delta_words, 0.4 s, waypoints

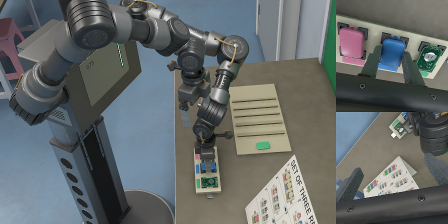R -15 928 995, 0 100 0, 52 0 85, 110. L 9 1312 1107, 0 100 0, -1 0 -100, 38. Camera 1349, -7 68 73, 99 11 0

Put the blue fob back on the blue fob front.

R right 0 tipaway 0 L down 3 away 1 close 2
